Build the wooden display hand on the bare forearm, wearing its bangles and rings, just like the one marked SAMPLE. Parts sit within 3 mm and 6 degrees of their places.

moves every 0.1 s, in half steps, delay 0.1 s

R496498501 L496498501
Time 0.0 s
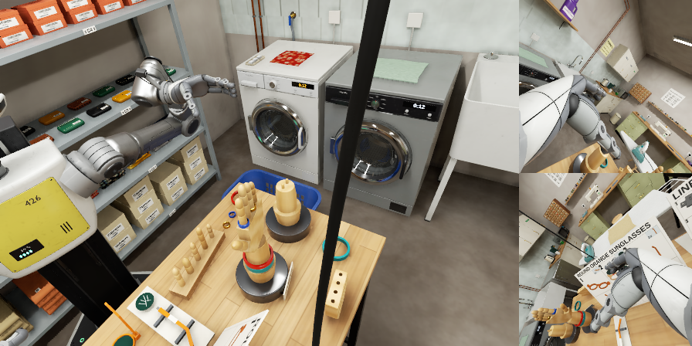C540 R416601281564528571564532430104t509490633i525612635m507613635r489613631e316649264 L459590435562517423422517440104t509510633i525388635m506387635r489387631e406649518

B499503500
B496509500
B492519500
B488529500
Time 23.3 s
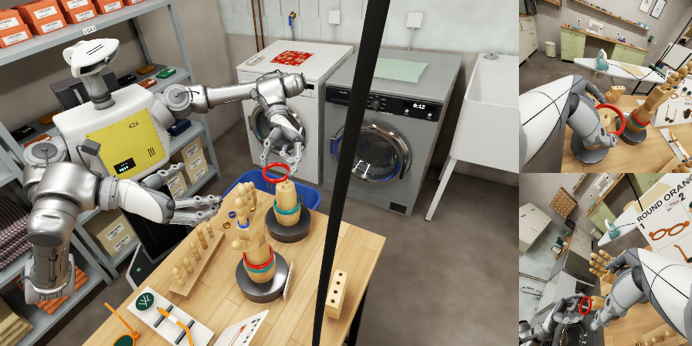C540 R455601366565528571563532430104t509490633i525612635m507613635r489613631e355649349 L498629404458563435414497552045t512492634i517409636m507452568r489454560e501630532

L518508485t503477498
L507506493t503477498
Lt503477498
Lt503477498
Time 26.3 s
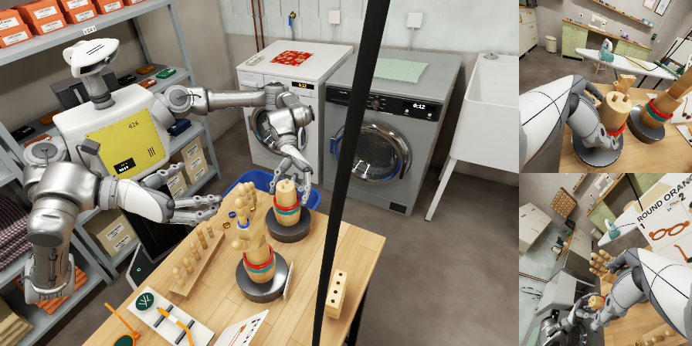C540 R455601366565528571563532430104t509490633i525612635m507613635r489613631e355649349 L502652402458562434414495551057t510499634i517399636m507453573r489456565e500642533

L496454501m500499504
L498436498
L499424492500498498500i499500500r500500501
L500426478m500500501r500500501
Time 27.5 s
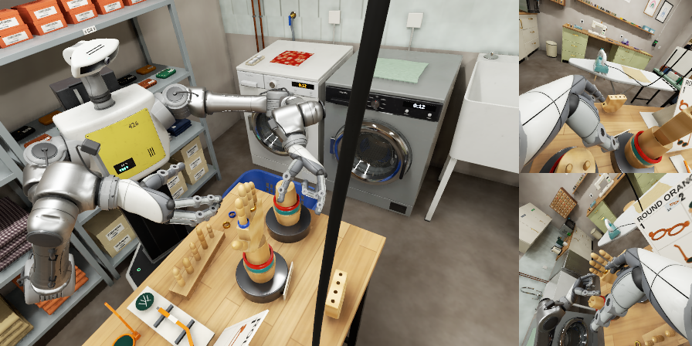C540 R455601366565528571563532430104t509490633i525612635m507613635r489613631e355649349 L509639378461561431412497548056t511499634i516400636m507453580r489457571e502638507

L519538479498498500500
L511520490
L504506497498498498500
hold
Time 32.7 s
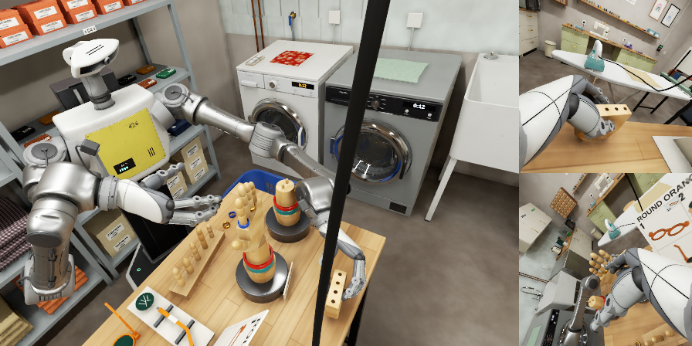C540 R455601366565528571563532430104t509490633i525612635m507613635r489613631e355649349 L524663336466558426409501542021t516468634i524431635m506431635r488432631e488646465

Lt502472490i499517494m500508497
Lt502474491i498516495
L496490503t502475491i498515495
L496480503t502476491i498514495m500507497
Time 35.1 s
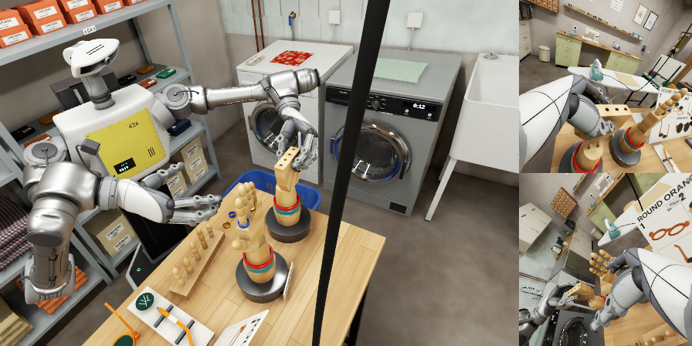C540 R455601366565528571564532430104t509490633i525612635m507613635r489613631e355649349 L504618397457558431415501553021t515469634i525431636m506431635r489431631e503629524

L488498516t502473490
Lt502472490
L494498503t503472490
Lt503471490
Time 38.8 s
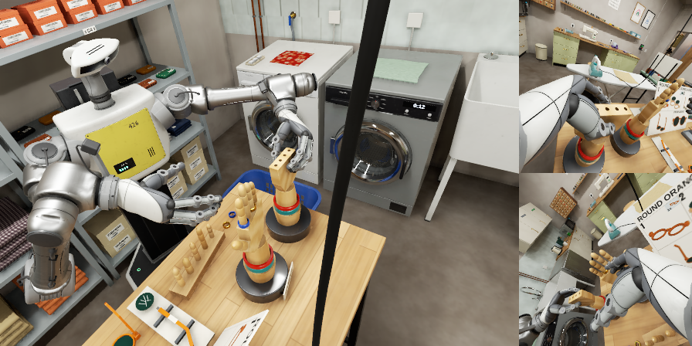C540 R455601366565528571563532430104t509490633i525612635m507613635r489613631e355649349 L501622401455557432417501556031t515473634i525426636m507426635r489426632e502632528

Lt500502500
L496484501i499500500
L498464500
L498450500
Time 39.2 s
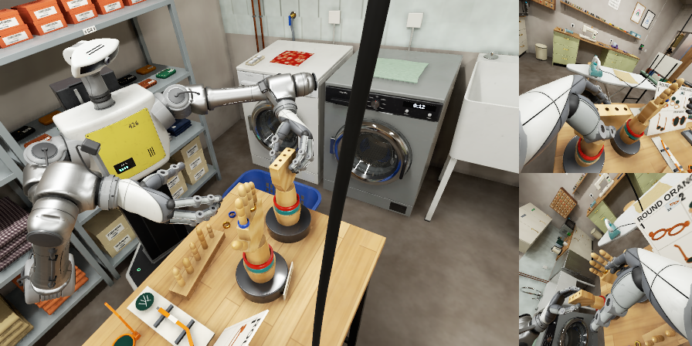C540 R455601366565528571563532430104t509490633i525612635m507613635r489613631e355649349 L501621401455557432417501556040t514478634i525421636m507421636r489421632e502632528

L496444501500502498500
L488450498500506498500
L475460494500512500500
L454474489500516500500
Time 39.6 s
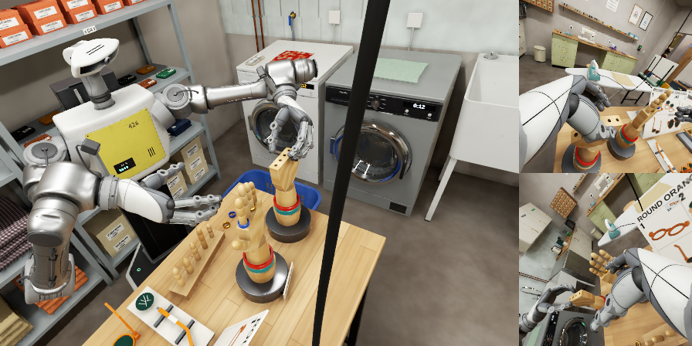C540 R455601366565528571563532430104t509490633i525612635m507613635r489613631e355649349 L501611401454557432418501557040t514478634i525421636m507421636r489420632e503627525

L429478487498518500500
L413484488498518500500
L407488491498516500500
L422494492498510500500
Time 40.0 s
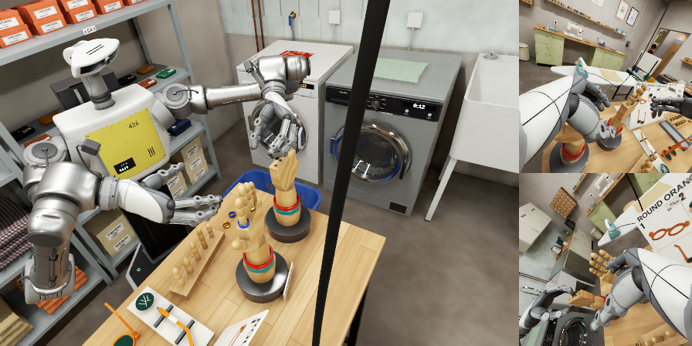C540 R455601366565528571563532430104t509490633i525612635m507613635r489613631e355649349 L488606399446557438426502567040t514478634i525421636m507421636r489420632e503626520

L442496493
L465498498498502502500
L486500500500502502500
L496500501500502500500
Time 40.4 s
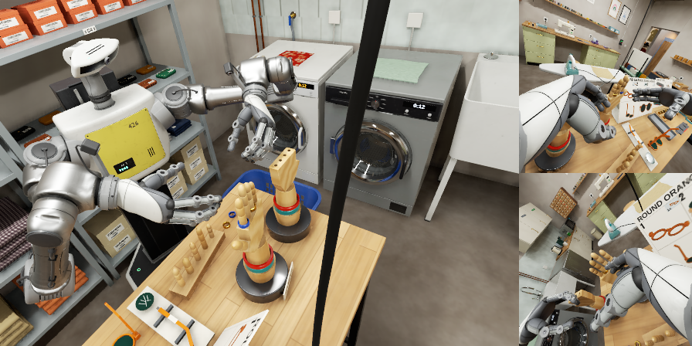C540 R455601366565528571563532430104t509490633i525612635m507613635r489613631e355649349 L475606397443556440429502570040t514478634i525421636m507421636r489420632e503626517

L498498500
hold
Lt500501500i500498500m500501499
Lt498508502i498489502m499513492r499507497
Lt496520501i495477501m499527474r499525483
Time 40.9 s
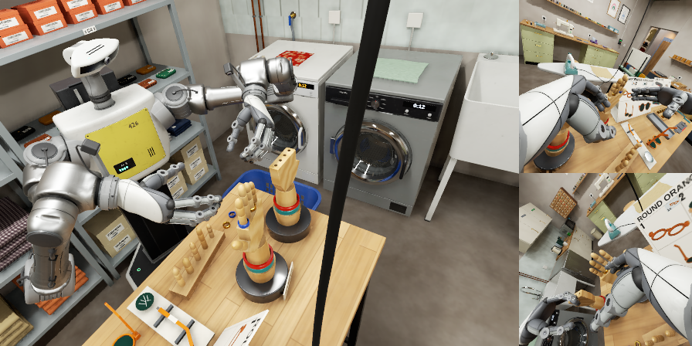C540 R455601366565528571563532430104t509490633i525612635m507613635r489613631e355649349 L475606397442556441429502571040t514478634i525421636m507421635r489420632e503626517

Lt496527499i495473499m500529460r500535461
Lt497524497i494479496m502516460r501526452
Li496489497m502506475r501511463
Lm500502489r501502482
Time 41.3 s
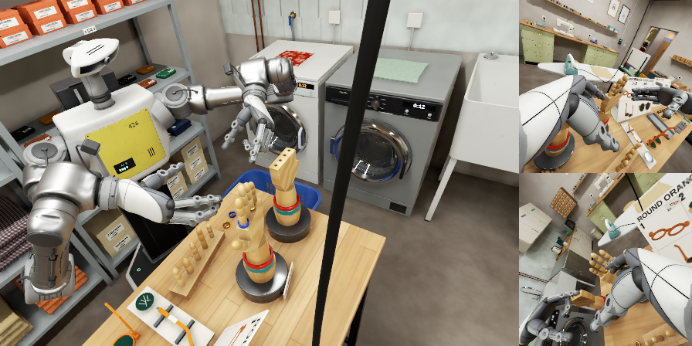C540 R455601366565528571563532430104t509490633i525612635m507613635r489613631e355649349 L475606397442556441429502571066t510504634i519392636m506453595r488456593e503626517

Lm500501494r501501493
Lm500499495r500499495
Lm500499497r500499496
hold
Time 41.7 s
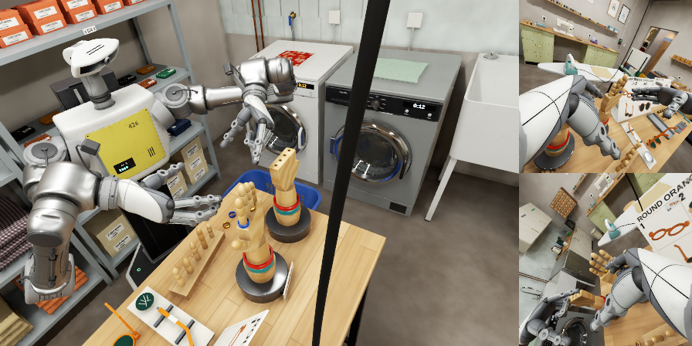C540 R455601366565528571563532430104t509490633i525612635m507613635r489613631e355649349 L475606397442556441429502571073t509510633i516388634m507454581r489458574e503626517

hold
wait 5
L488518500500502500500t501494501i500508501
L477538498500504500500t502490501i500511501
L467560497500506500500t502488501i500513501
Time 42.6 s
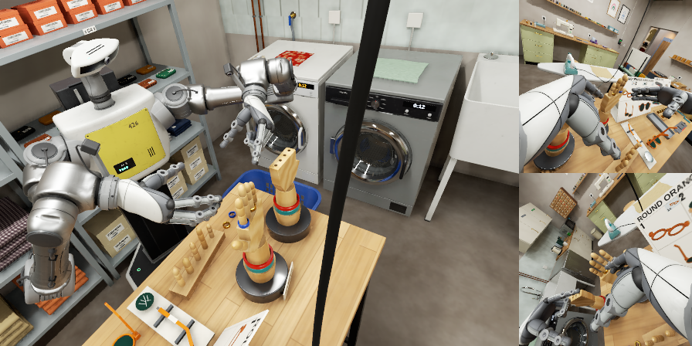C540 R455601366565528571563532430104t509490633i525612635m507613635r489613631e355649349 L474607397442556441430502571071t509509633i516390635m507453580r489457571e503627517

L461574496500508500500t502489500i500511500
L457584497498508500500t502490500i500511500
L455586495498510500500t502490500i500510500
L453586496500510500500t502489500i500510500
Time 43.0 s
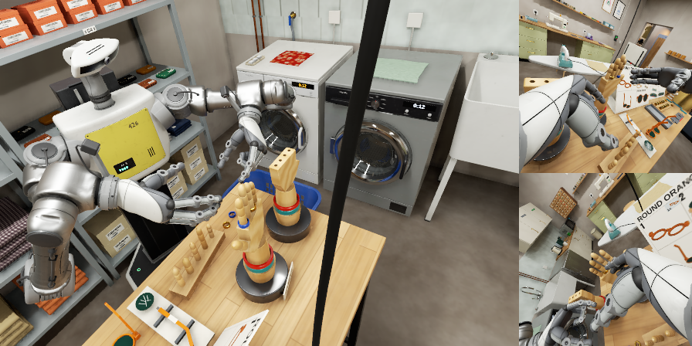C540 R455601366565528571563532430104t509490633i525612635m507613635r489613631e355649349 L467622396439556443433502574048t511494634i516406635m507453580r489457571e503635518

L452586494500510500500t502489500i500511500
L452586494500510502500t502490500i500511500
L454584493500510502500t502492500i500511500
L457580495498510500500t501493500i500505500
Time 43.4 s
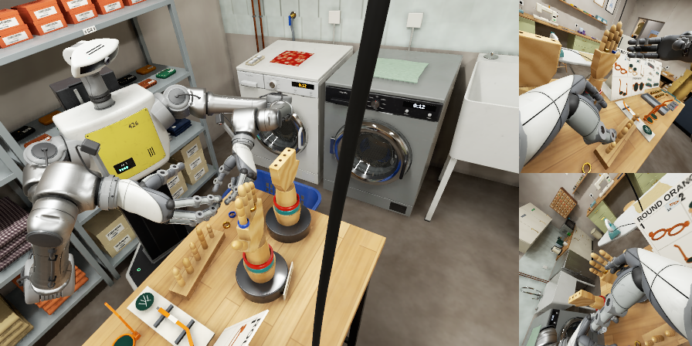C540 R455601366565528571563532430104t509490633i525612635m507613635r489613631e355649349 L457641395435555448439502579029t513481634i517420635m507453580r489457571e501647518

L463570494498508500500t501493500i500505500
L471556495t500499500i500505499
L477538496500502500500t501486497i502519495m500500498r500500498
L488518498t500499500i499501500m500499500r500499500
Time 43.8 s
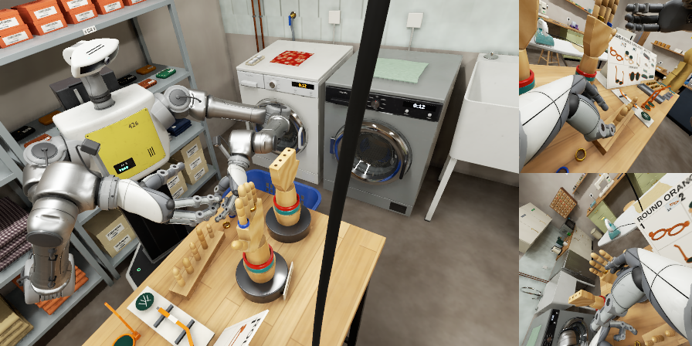C540 R455601366565528571563532430104t509490633i525612635m507613635r489613631e355649349 L450656394432554451443502582017t515474634i517427635m507453580r489457571e498657517

L494504501i499497501m500500501r500500501
Lt500490498i501506499m500500499r500500499
Lt500500501i500497501m500501500r500501500
L498498500
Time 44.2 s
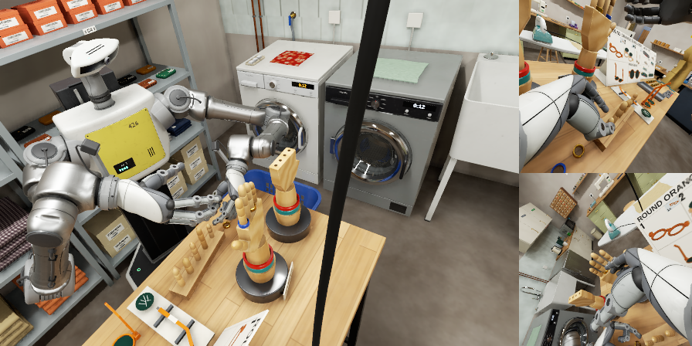C540 R455601366565528571563532430104t509490633i525612635m507613635r489613631e355649349 L448659394431554451444502582010t515469634i517433635m507453580r489457571e497659517

Lm500500501r500500501
Li499497500
L500500500t500501500
hold
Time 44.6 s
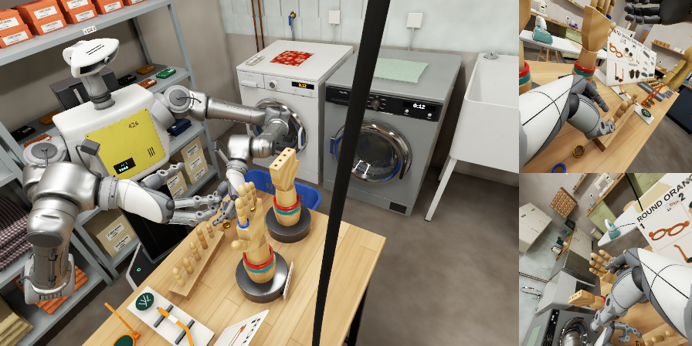C540 R455601366565528571563532430104t509490633i525612635m507613635r489613631e355649349 L448659394431554451443502582012t515470635i517429636m507453580r489457571e497659517

L498498500
hold
hold
L491510497
L487524492500502500500
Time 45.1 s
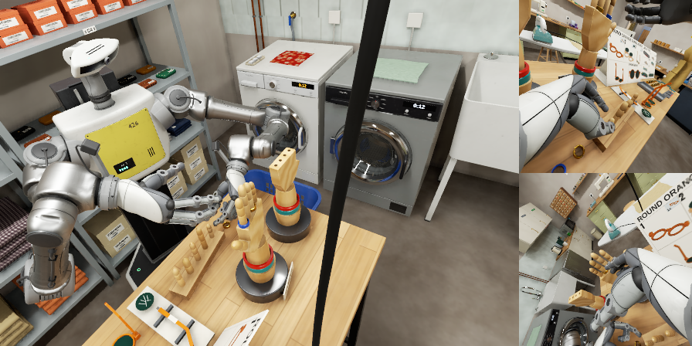C540 R455601366565528571563532430104t509490633i525612635m507613635r489613631e355649349 L448659393431554451443502582013t515470634i516429635m507453580r489457571e497659517

L482530489
L484526488t500497500i500501500
L487518492t501494500i500504500
L489512496
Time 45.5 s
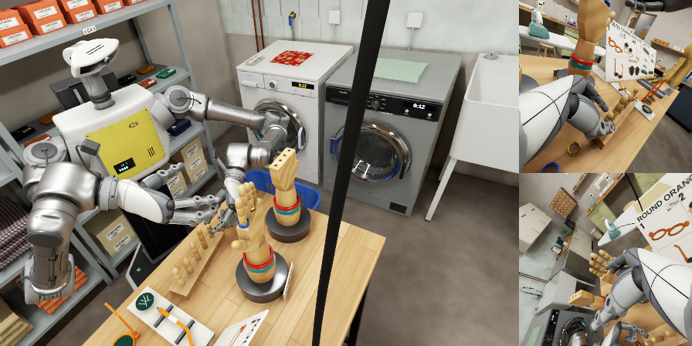C540 R455601366565528571563532430104t509490633i525612635m507613635r489613631e355649349 L445665391431554452444502583011t515469634i516429635m507453580r489457571e496662515

Lt501495500i500504500
Lt501495500i501504500
Li501504500
Lt501496500i501505500
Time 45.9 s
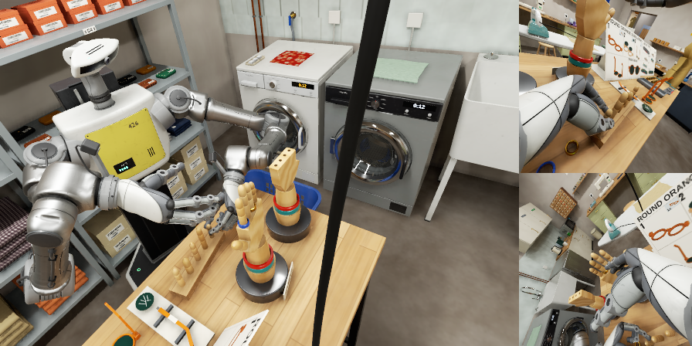C540 R455601366565528571563532430104t509490633i525612635m507613635r489613631e355649349 L445666391431554452444502583002t516462635i517434635m507453580r489457571e495664514

Lt500497499i500503499
Lt501490497i501509497m500500497r500499498
L498496500t501484494i502515494r500500497
L498484500t502483494i503515494m500500496r500500497
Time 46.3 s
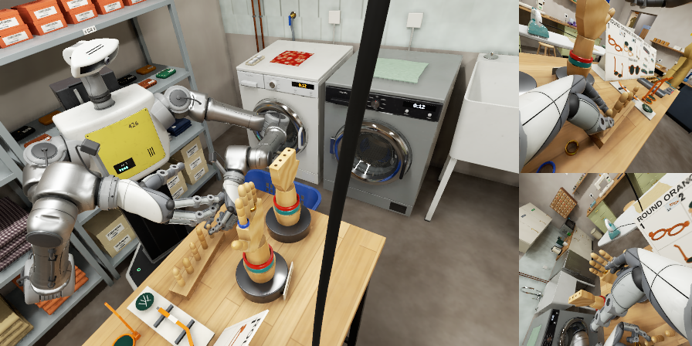C540 R455601366565528571563532430104t509490633i525612635m507613635r489613631e355649349 L445666391431554452444502583000t517461634i517436635m507453579r489456570e495664514

L498470502t502483494i503516494m500500497r500500497
L498464502t501484494m500500497r500500497
L500464502t502484494m500500497r500500497
L507458503t502484494m500500497r500500497
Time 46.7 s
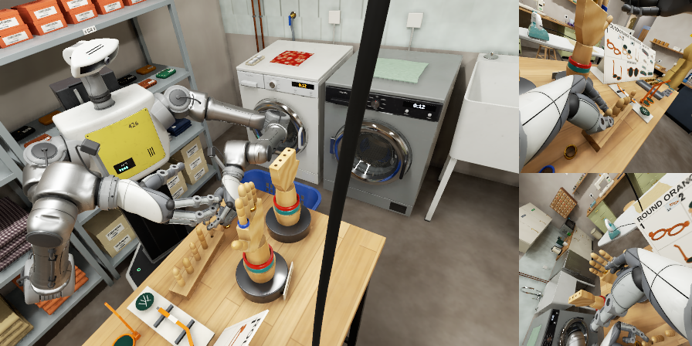C540 R455601366565528571563532430104t509490633i525612635m507613635r489613631e355649349 L445661391431554452444502583000t517460634i518436635m507453575r489456566e496661513

L519450505t502484494m500500497r500499497
L532434507t502484494m500500497r500499497
L538416508t502484494m500500497r500499497
L542404509t502484494m500500497r500499498
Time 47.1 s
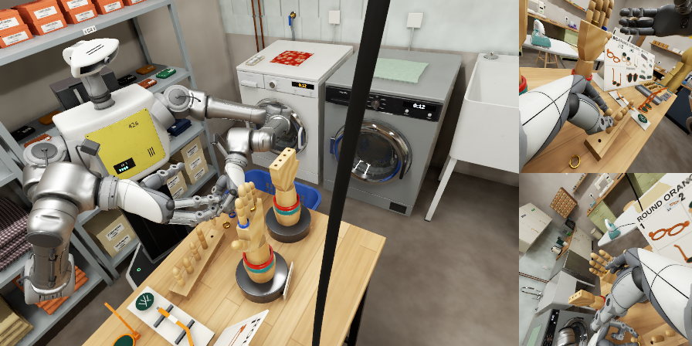C540 R455601366565528571563532430104t509490633i525612635m507613635r489613631e355649349 L450649392431554452444502583000t517460634i518436635m507453571r489455562e499654513

L544400509t502484494m500499498
L544398509t502484494m500499498r500498499
L548400508t502484494m500499499
L554404505t502484494
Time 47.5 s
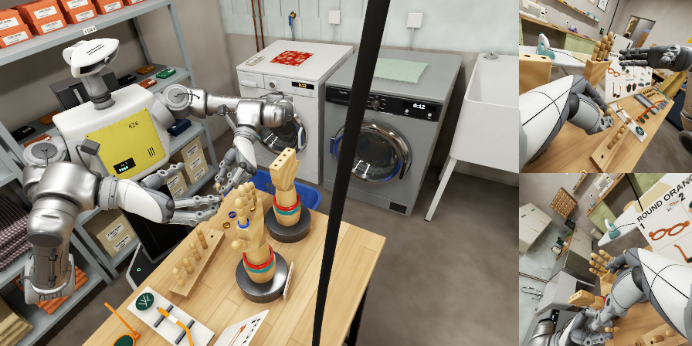C540 R455601366565528571563532430104t509490633i525612635m507613635r489613631e355649349 L460628393431554452444502583000t517460634i518436635m507452568r489454561e502643513

L561408504t502484495
L572420505t502484495
L582430503
L587446500
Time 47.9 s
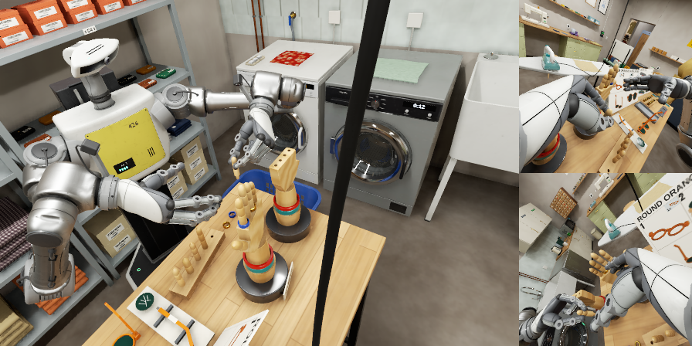C540 R455601366565528571563532430104t509490633i525612635m507613635r489613631e355649349 L474610394431554452444502583000t517460634i518436635m507452568r489453560e503634511

L587460498
L575474500
L561484500
L540494499
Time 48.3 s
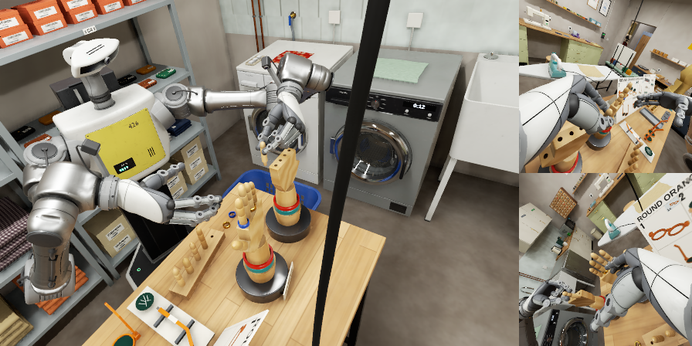C540 R455601366565528571563532430104t509490633i525612635m507613635r489613631e355649349 L492603394430554452445502583000t517460634i518436635m507452568r489453560e503630508

L524500498
hold
L500500500
hold
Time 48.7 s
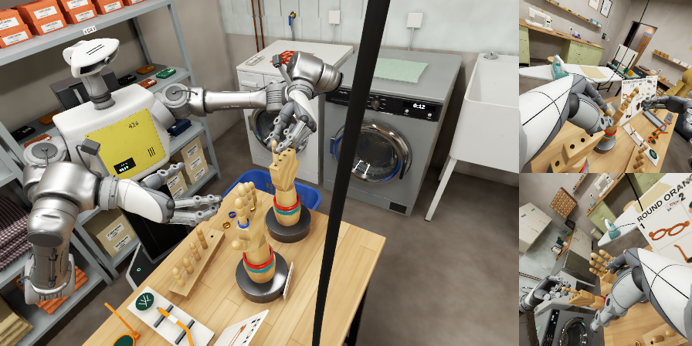C540 R455601366565528571563532430104t509490633i525612635m507613635r489613631e355649349 L497603394431554452444502583000t517460634i518436635m507452568r489453560e503630506

hold
L496500501502500498500
L494502501504498497500
L492504501504498497500
L494506503
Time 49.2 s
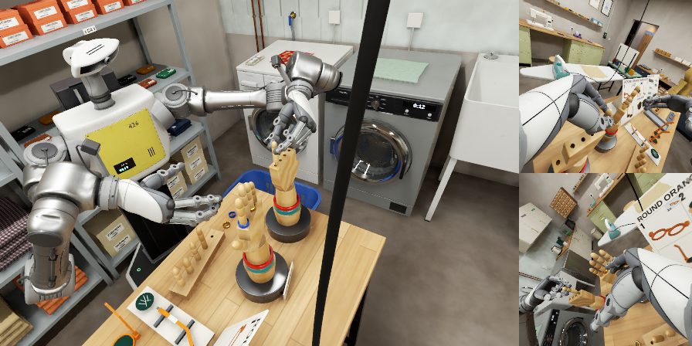C540 R455601366565528571563532430104t509490633i525612635m507613635r489613631e355649349 L497604394432556452444502583000t517460634i518436635m507452568r489453560e503629506

L496508503
L498508500
L498508500
L498508500
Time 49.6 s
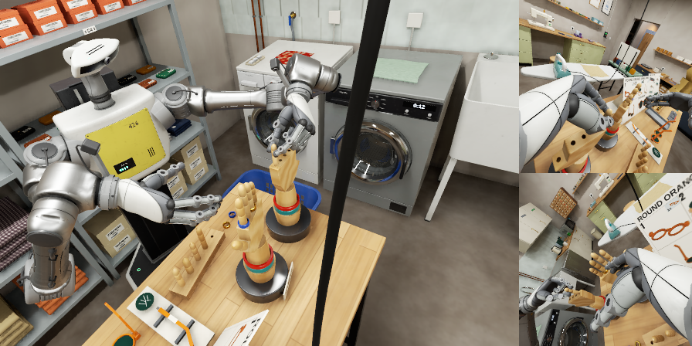C540 R455601366565528571563532430104t509490633i525612635m507613635r489613631e355649349 L497606394432556453444501583000t517460634i518436635m507452568r489453560e503630507

L498506500
L496506501
L496506501
hold
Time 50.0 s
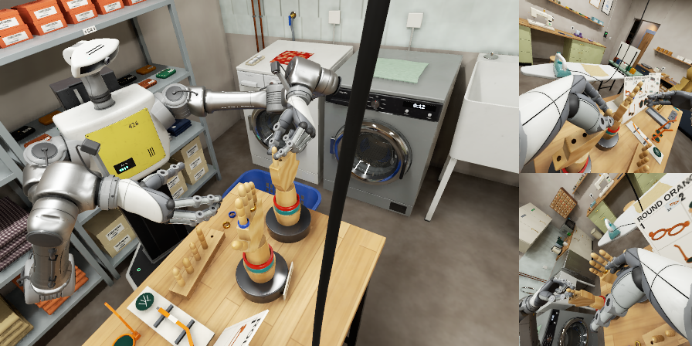C540 R455601366565528571563532430104t509490633i525612635m507613635r489613631e355649349 L497608394432556453444501583000t517460634i518436635m507452568r489453560e503631508

hold
Lt502492497i501508497
L498498500t500501500i500501500
Li500499500
hold
Lt500501500i500499500
